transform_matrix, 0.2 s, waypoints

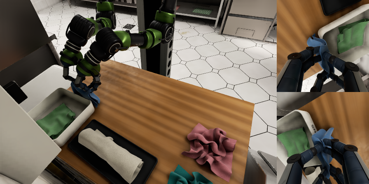R 634 -40 115, 15 -4 -99, -94 31 -16, 0, tips 0 -7 142, 12 8 144, -12 7 144. L 654 42 113, 18 -25 -95, 82 -49 29, 0, tips 0 7 142, 12 -10 145, -12 -7 144. Base. Camera 960 510 600, -57 -39 -72, -49 87 -7
right matrix: -0.308 -0.939 0.155 0.634 -0.951 0.306 -0.041 -0.040 -0.009 -0.160 -0.987 0.115; gripper: 0.000; thumb: 0.000 -0.007 0.142; index: 0.012 0.008 0.144; middle: -0.012 0.007 0.144
left matrix: 0.537 0.823 0.184 0.654 0.836 -0.490 -0.245 0.042 -0.112 0.286 -0.952 0.113; gripper: 0.000; thumb: 0.000 0.007 0.142; index: 0.012 -0.010 0.145; middle: -0.012 -0.007 0.144
base: 0.000 0.000 0.000

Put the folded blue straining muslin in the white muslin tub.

right matrix: -0.312 -0.937 0.155 0.664 -0.950 0.308 -0.047 -0.051 -0.003 -0.162 -0.987 0.108; thumb: 0.000 0.011 0.132; index: 0.012 -0.006 0.138; middle: -0.012 -0.007 0.137
left matrix: 0.535 0.823 0.190 0.685 0.838 -0.489 -0.243 0.037 -0.107 0.289 -0.951 0.108; thumb: 0.000 -0.011 0.132; index: 0.012 0.006 0.138; middle: -0.012 0.008 0.136
